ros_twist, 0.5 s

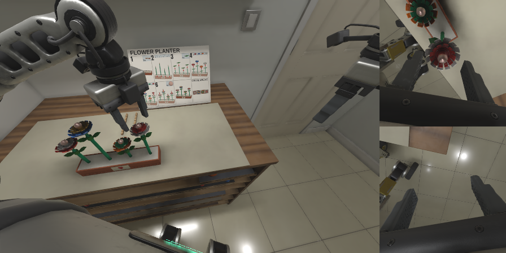R 440 -251 265, 0 0 -100, 76 -65 0, 78. L 318 230 227, 0 0 -100, 93 -36 0, 56. Base. Camera 117 20 469, 65 17 -74, 26 -97 0

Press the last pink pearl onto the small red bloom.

right_twist: {linear: {x: 0.000, y: 0.000, z: 0.000}, angular: {x: 0.00, y: 0.00, z: 0.00}}
right_gripper: {position: 0.078}
left_twist: {linear: {x: 0.000, y: 0.036, z: 0.020}, angular: {x: 0.00, y: 0.00, z: 0.00}}
left_gripper: {position: 0.080}
cmd_vel: {linear: {x: 0.000, y: 0.000}, angular: {z: 0.000}}
